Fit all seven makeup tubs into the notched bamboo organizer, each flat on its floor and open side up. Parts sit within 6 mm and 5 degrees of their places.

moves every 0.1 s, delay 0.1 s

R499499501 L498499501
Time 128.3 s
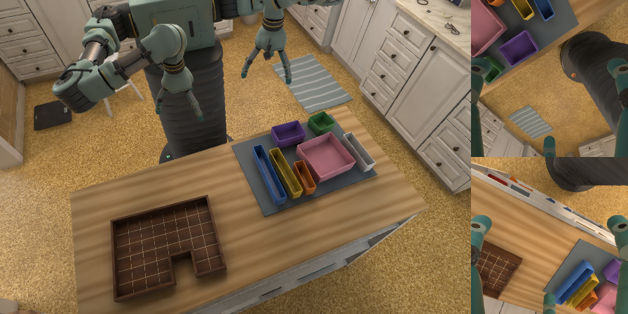C556 R457667417500600500595500532142t500418647i571541647m429541647e394628393 L527648439500600500405500467142t500582647i571459647m429459647e575608487

B502503504
B507513516
B513525531
B519537544
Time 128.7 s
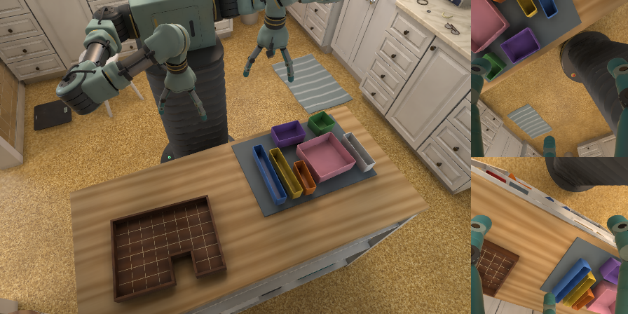C556 R461666417501600500594499535142t500418647i571541647m429541647e399628392 L530647441501600500407501464142t500582647i571459647m429459647e577608489

B523546555
R507499502 B526552563
B527555566
B526554565
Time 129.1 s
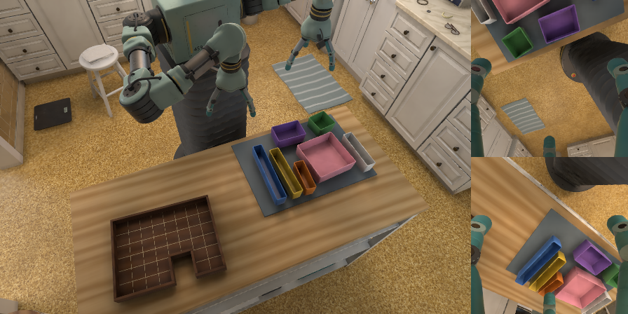C556 R503667420499600500586500550142t500418647i571541647m429541647e440628385 L567649455500600500414500449142t500582647i571459647m429459647e600608509

B524550561
B521543553
B517533541
B511521526
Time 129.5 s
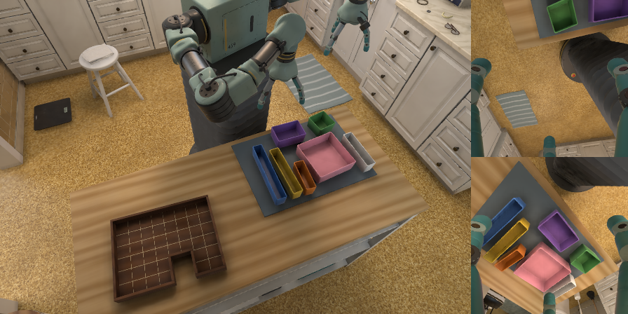C556 R540667431499600500577501564142t500418647i571541647m429541647e486628385 L597648477500600500424499435142t500582647i571459647m429459647e622608536

B505509511
L493497497
hold
hold
